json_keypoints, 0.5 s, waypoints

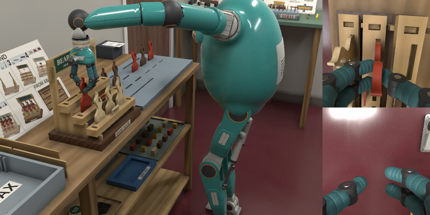R 19 -390 492, 2 -2 -100, 0 100 -2, 21, tips 0 -20 146, 12 18 146, -12 18 146. L 367 701 1053, 1 1 -100, 100 1 1, 2, tips 0 10 145, 12 -9 146, -12 -9 146. Base. Camera -377 1788 1586, 35 -83 -43, -92 -38 -1
{"right": {"points": [16.6, -388.3, 611.7, 19.1, -410.6, 492.1, 19.1, -369.6, 491.4], "thumb": [0.0, -19.6, 145.7], "index": [11.5, 18.4, 146.5], "middle": [-11.5, 18.4, 146.5]}, "left": {"points": [366.3, 700.4, 1173.1, 378.2, 701.5, 1053.2, 356.2, 701.4, 1053.0], "thumb": [0.0, 10.2, 144.7], "index": [11.5, -8.8, 146.3], "middle": [-11.5, -9.0, 145.8]}, "base": [0.0, 0.0, 0.000]}

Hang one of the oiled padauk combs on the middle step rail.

{"right": {"points": [16.6, -388.1, 611.7, 19.0, -410.6, 492.0, 19.1, -369.3, 491.4], "index": [11.5, 18.3, 146.4], "middle": [-11.5, 18.3, 146.4]}, "left": {"points": [371.6, 701.2, 1161.8, 381.7, 702.3, 1041.6, 357.9, 702.1, 1042.0], "thumb": [0.0, 11.9, 144.9], "index": [11.5, -10.7, 146.6], "middle": [-11.5, -10.8, 146.0]}}
